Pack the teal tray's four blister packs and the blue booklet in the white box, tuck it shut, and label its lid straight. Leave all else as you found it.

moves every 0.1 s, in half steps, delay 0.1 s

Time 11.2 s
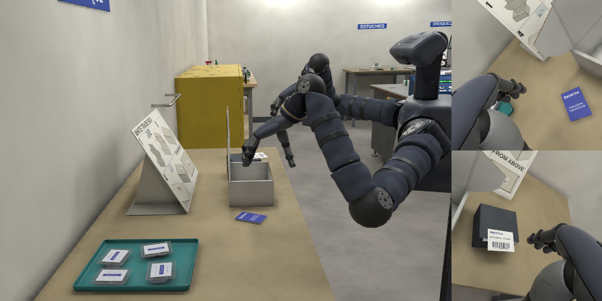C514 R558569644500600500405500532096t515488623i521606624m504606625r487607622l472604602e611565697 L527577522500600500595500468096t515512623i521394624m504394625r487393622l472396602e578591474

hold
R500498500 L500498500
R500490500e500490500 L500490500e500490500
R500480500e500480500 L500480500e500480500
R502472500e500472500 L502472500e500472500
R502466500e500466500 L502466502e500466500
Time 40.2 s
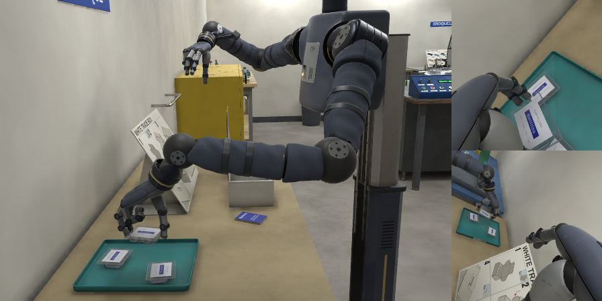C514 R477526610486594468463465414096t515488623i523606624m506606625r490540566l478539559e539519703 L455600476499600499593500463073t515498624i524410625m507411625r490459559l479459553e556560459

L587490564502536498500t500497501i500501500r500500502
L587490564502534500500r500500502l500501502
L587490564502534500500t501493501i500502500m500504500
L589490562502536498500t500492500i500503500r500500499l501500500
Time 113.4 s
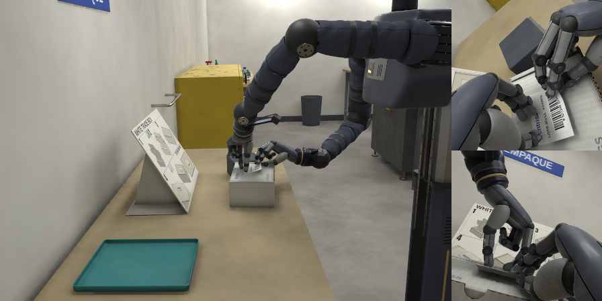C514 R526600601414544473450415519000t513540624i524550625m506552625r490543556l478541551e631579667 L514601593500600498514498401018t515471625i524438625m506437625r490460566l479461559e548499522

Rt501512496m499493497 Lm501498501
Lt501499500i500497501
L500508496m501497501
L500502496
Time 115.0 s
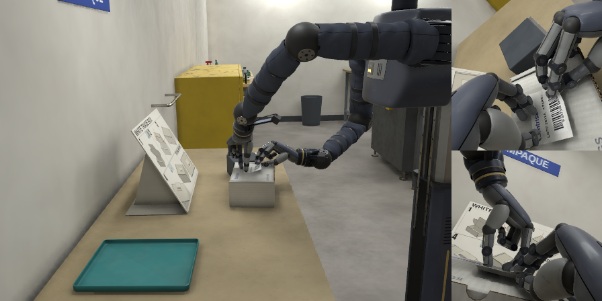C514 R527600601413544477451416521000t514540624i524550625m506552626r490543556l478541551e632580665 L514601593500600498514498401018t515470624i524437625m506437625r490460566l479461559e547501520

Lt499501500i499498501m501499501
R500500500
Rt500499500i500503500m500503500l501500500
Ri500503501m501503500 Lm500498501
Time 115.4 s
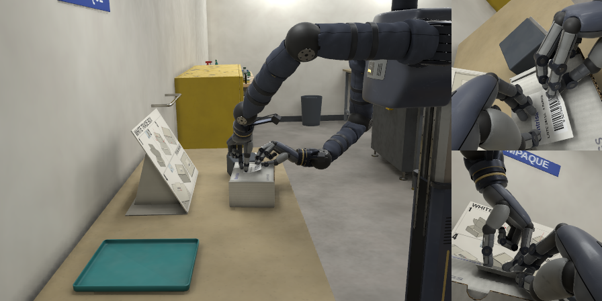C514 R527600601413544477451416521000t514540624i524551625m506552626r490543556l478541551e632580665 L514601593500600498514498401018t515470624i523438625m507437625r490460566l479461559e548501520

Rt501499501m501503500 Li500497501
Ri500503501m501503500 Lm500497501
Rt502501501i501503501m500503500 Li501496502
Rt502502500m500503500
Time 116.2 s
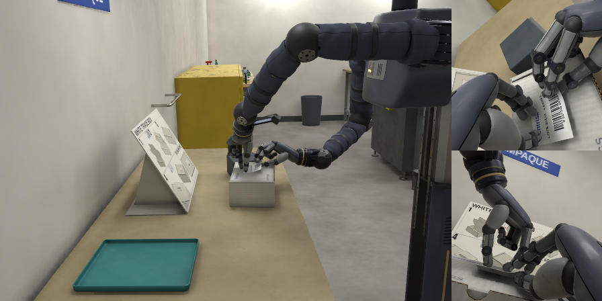C514 R527600601413545477451416521006t515539624i526558628m507561627r490543556l479541551e632580665 L513601593500600499514499401019t515471624i524438625m506436625r490460566l479461559e547501519

Ri501503500m500501500
Lt501500500
Rt500502500 Li501494502m500498502
Rt500504500
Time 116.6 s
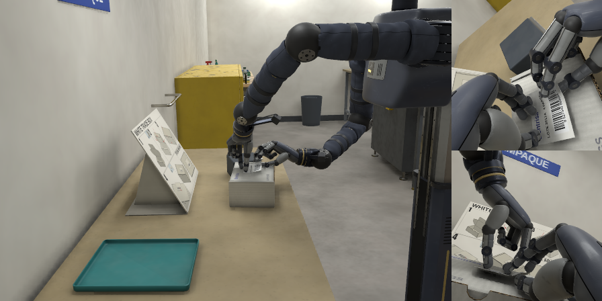C514 R527600601413544477451416521009t515538624i527561628m507562626r490543556l479541551e632580665 L513601593500600498514499401019t515470624i524437625m506436625r490460566l479461559e547501519

Rt500504500
Rt500505500 Li501493502
R494502502t500504499
Rt499502499
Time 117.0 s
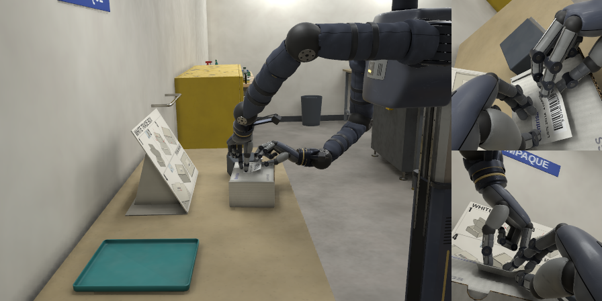C514 R527600601413544477451416521003t515543624i527561628m507562626r490543556l479541551e632580665 L513601593500600499514499401019t515470624i524437626m506436625r490460566l479461559e547501519

Rt498495501 Li501493501
Rt498495501 Lm500499501
Rt498495501 Li501493501
Rt499495500
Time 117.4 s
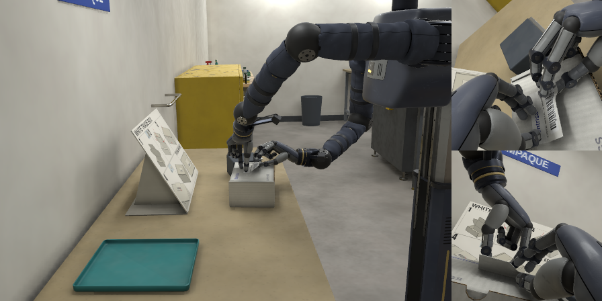C514 R527600601413544477451416521007t513539625i527561628m507562626r490543556l479541551e632580665 L513601593500600499514499401019t515470624i524437625m506436625r490460566l479461559e547501519

R500502500t499495500 Li501493502
R502502500
R504502500t500500499
R506502500t501503499 Li501493501
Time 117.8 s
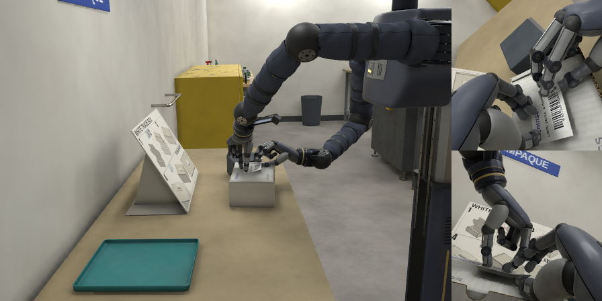C514 R527600601413544477451415521009t513538624i527561628m507562626r490543556l479541551e632580665 L514601593500600499514499401019t515470624i524436625m506436625r490460566l479461559e547501519

R508502500t502506499
R508502500t501504500
R508500500
R508500500t501503500 Lt499500500
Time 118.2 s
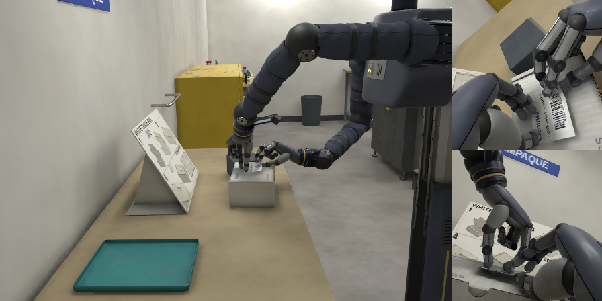C514 R528600601413545477451416521007t514540624i527561628m507562627r490543556l479541551e633580665 L514601593500600499514499401020t515470624i524435625m506436625r490460566l479461559e547501519

R508500500 Li500494502
R510500500
R510498500t501502499
R510498500t501498500
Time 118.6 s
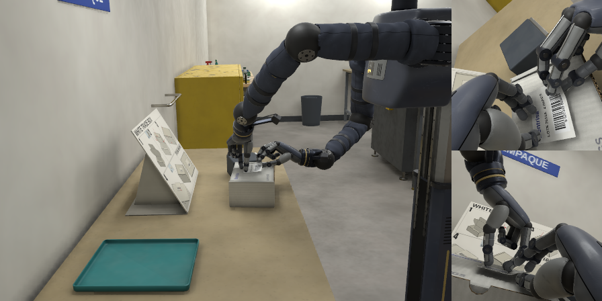C514 R529600601413545477451416521006t514540625i527561628m507562627r490543556l479541551e634579665 L514601593500600499514499401020t515470624i524436626m506436625r490460566l479461559e547501519

R510500500t500495501
R512500499t500495501 L500518496
R516500499t500495500 Li500495501
R512502499t499495500
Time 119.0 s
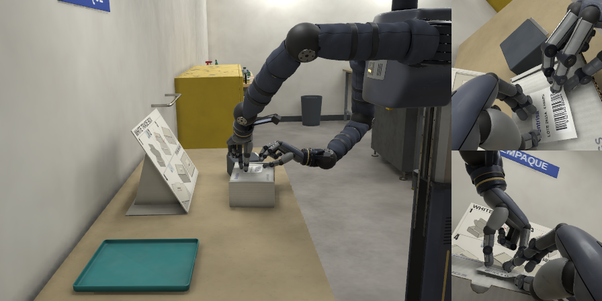C514 R532600601413544477451415521010t514537625i527561628m507562627r490543556l479541551e635579666 L514601593500600499514499401020t515470624i524435626m506436626r490460566l479461559e547501519

R506502500t499497500
R500504500t500501500
Rt500503499
Rt501505499
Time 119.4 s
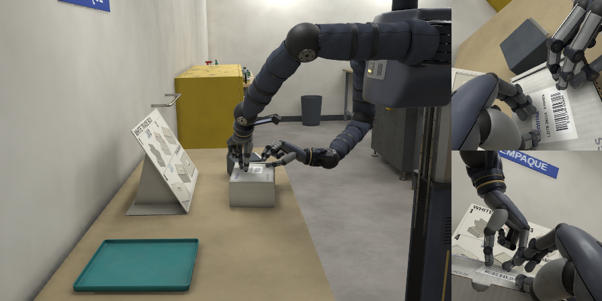C514 R533600600414545477451416521007t515540624i527561628m507562627r490543556l479541551e636579666 L514601593500600499514499401020t515470624i524435625m506436625r490460566l479461559e547501519

Rt500505499 Li500496501
Rt500502500i499502500
Rt499498501i499503500m499502499
R494500500t499496501i499503500m499503500
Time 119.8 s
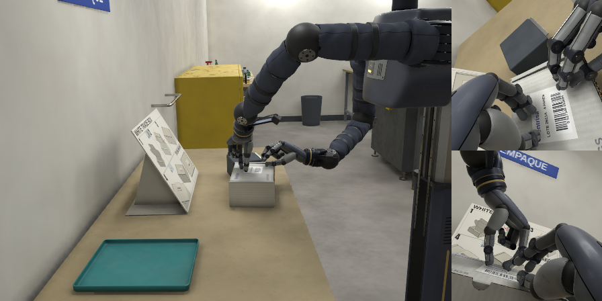C514 R533600601413545477451416521005t515543624i526563628m507562626r490543556l479541551e636579666 L514601593500600499514499401020t515470624i524435625m506436625r490460566l479461559e547501519

Ri499503500m499503500
Ri499503500m499501499 Li500497501
Ri499503500m499500499
Ri499503500m499500499 Lm501498501
R498502510i499502500m499500500
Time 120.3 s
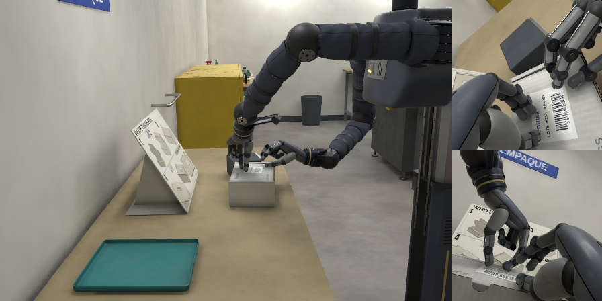C514 R533600601413544477451416521011t514540624i524567628m505564625r490543556l479541551e636579666 L514601593500600499514499401020t515470624i524436625m506436625r490460566l479461559e547501519

R503500528i498501500 L500518494496496500500
R506498542 L498518494496492500500m500497501
R506500548 L498518496498492498500e500506502
R504504538i499500499 L498512496i500498501m500498501e500514490
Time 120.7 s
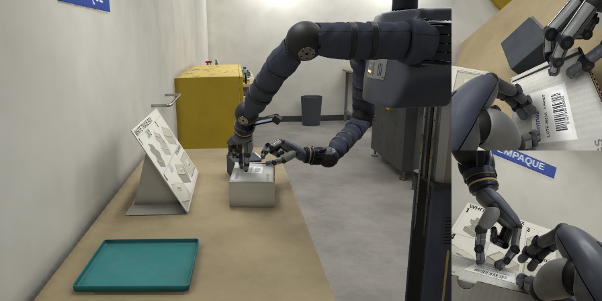C514 R534599607413544477451416521012t514540624i522569628m504564625r490543556l479541551e637575673 L514601593500600499518499402020t515470624i524435625m507436625r490460566l479461559e548501519

R499508518 L502500494500506500500
R498512502i499499499 L506492498508510502500
R500512498i499497499 L517488511518506503500i500501500m500501500
R500512498 L525488521522502503500i500502499m500502499
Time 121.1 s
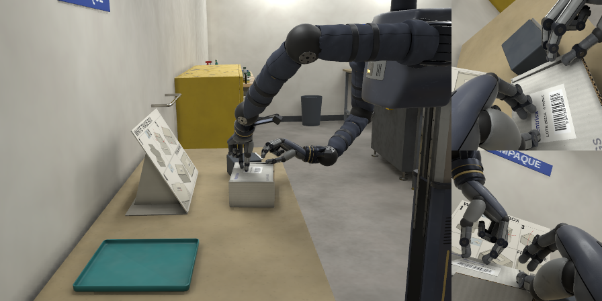C514 R535601611413544477451416522008t515543623i521568626m504564625r490543556l479541551e637574674 L514600593499600504514504401022t515470624i524433626m507434626r490460566l479461559e548504512

Rt499493502i500498499 L529494525524500503500i500502499
Rt498490502 L523502523520500503500
Ri500499500 L511510512
Rt498489503 L502514502
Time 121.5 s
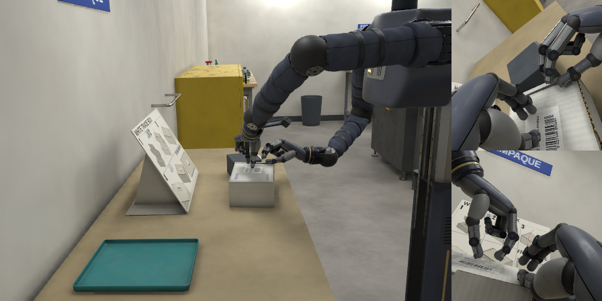C514 R535601611413544477451416522005t515544623i521565625m504564625r490543556l479541551e637574674 L520598598497598519514519403020t515470624i524436625m507436625r490460566l479461559e549511507

R500508500t498487503 L498514500
Rt497486503 L496512494
R500510498500500500500t497486503 L493508480
Rt497486503 L487506471
